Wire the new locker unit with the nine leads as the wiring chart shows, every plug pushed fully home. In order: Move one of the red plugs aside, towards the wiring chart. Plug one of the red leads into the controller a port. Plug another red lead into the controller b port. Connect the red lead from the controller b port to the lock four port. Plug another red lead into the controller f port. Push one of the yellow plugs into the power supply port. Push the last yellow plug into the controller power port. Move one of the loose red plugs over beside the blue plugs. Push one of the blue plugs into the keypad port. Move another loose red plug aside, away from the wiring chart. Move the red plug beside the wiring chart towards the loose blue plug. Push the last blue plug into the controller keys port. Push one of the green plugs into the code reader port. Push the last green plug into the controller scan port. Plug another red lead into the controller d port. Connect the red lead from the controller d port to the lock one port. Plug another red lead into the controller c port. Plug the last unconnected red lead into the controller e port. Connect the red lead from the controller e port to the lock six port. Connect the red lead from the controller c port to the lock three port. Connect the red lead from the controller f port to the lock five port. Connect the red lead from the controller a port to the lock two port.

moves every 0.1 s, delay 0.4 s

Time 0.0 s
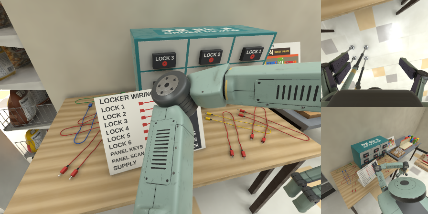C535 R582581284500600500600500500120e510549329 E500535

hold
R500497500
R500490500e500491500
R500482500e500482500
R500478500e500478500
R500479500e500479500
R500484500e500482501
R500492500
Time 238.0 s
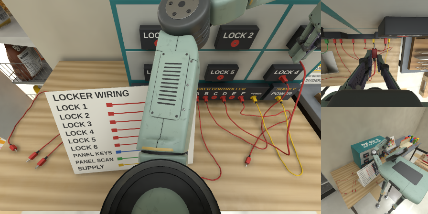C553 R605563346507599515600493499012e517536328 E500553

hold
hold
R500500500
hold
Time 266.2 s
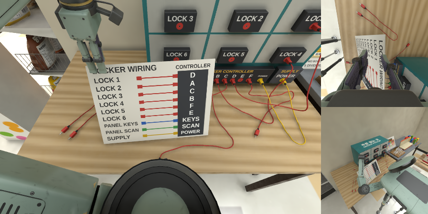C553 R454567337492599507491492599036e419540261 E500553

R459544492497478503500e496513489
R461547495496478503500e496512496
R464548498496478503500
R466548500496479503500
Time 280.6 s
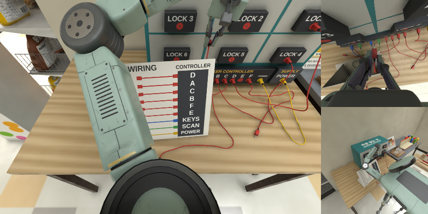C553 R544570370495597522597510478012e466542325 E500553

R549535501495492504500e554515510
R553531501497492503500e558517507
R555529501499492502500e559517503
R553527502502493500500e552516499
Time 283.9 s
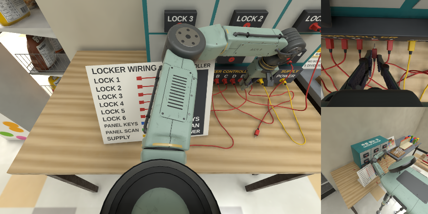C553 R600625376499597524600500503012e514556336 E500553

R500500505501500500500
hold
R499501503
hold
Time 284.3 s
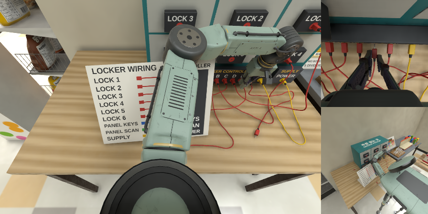C553 R600625378499597523600500503012e515556336 E500553

hold
R499501505
R499501509
R500502511
R499503512
R499504510504500500500
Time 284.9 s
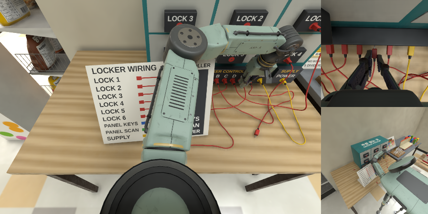C553 R600625379499597524600500502012e515556336 E500553

R499505506505500500500
R500502504502500500500
R500500502498500500500
hold
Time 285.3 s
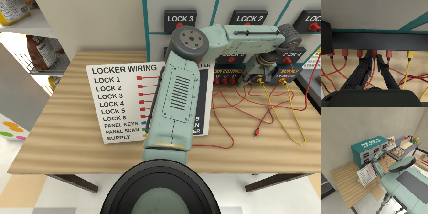C553 R600625381499597523600501503012e516557336 E500553

hold
R499500502501500500512
hold
hold
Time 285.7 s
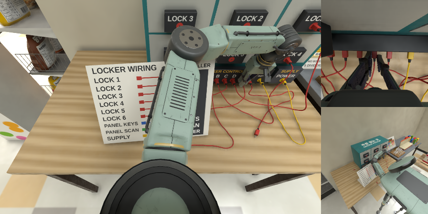C553 R600625381499597524600501502012e516557336 E500553

hold
R501498499
R501490495499500500500
R500480492499500500512e498487497
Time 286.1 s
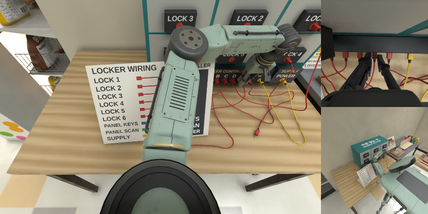C553 R600624382499597524600501502017e516557336 E500553

R497475490e495484497
R493473489499498500500e490482496
R487471487499496499500e484483497
R481464483499494498500e475488499
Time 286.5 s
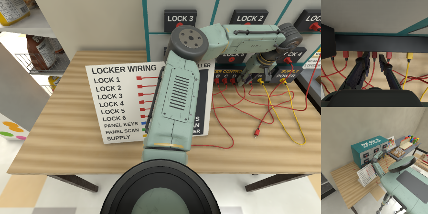C553 R600623381499597523600501502024e516556336 E500553

R476460481499493498500e471490499
R472457479499492498500e470493499
R470458479499492498500e470490497
R468458479498491498500e469484493
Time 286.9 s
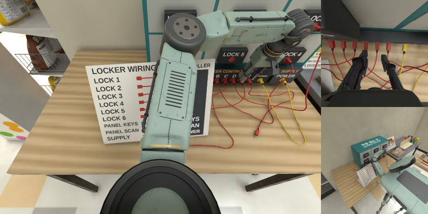C553 R597611376499597523600500505036e511549334 E500553

R465459479498491498500e468480489
R463463479498491499500e467481487
R460465479498491499500e465482485
R459467480498492499500e464484483
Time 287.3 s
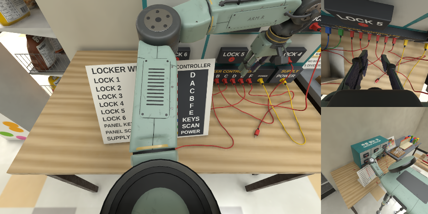C553 R585593367500597522599496516036e498545333 E500553

R456468481498491499500
R455471482498491499500
R456477483498491499500
R458482485499490499500
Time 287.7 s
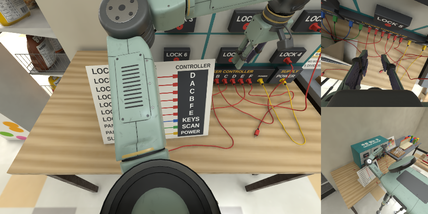C553 R570577357501598521595493530036e483536328 E500553

R467489489499491500500e475495483
R477495493498493501500e484495487
R488498497499496501500
hold
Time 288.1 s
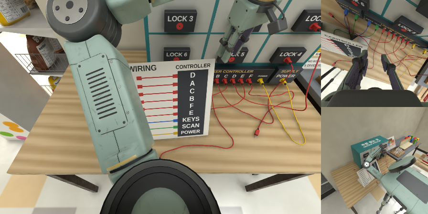C553 R550564349501598519590491542036e466532319 E500553

hold
hold
B502501500
B505507500
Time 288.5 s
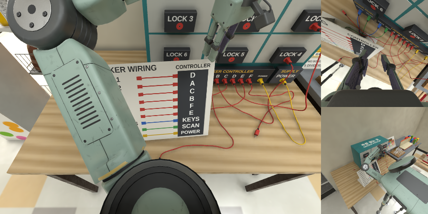C553 R540561346499598519586491551036e458531314 E500553

R500501500 B510514500
B514522499
B518528499
B522533499
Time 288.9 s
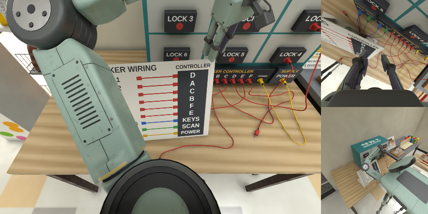C553 R540561346499598519586492551036e458530314 E500553

B525537500
B526539500
B526539499
B525537499
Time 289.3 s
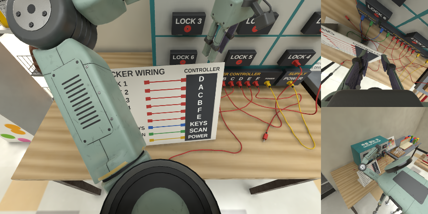C553 R540561346498598519586492551036e456530315 E500553

B523535499
B520531499
B517525499
B513519500
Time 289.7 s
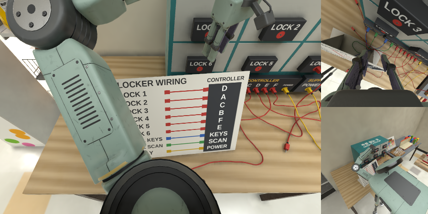C553 R540561346499598518586492551036e458530314 E500553

B508512500
hold
hold
hold
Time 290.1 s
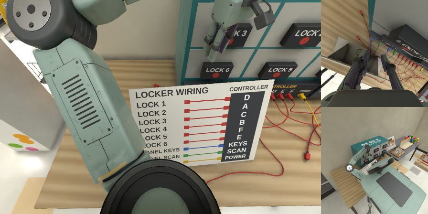C553 R540561346499598518586492551036e458530314 E500553

hold
hold
hold
hold
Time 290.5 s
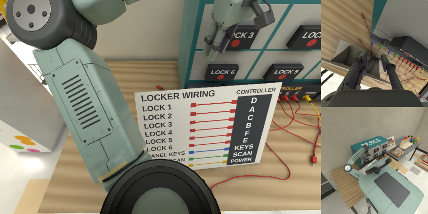C553 R540561346499598518586492551036e458531314 E500553

R488505497500494500500
R476511495500488501500
R474522497499484502500
R478533500499481502500
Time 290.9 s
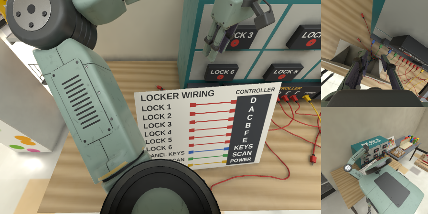C553 R540561346499598518586492551036e458530314 E500553

R480545502499479503500e487505493
R480553502499479504500e489516502
R482558501500479504500e490527510
R485557500500480503500
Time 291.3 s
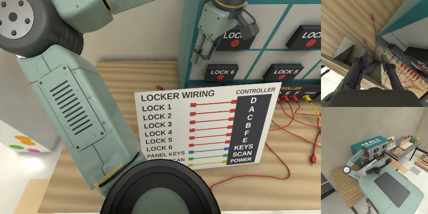C553 R531568344494598517574493566036e452532310 E500553

R486555499499482503500
R486556498499483503500
R488554498500485502500
R490550499500487501500e497517505
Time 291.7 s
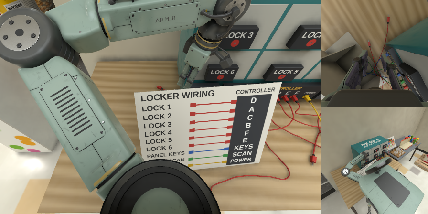C553 R523592345484598513550497586036e447539311 E500553

R494537499500492501500e498512504
R497525499500496501500e500510504
R499512500e500505502
hold
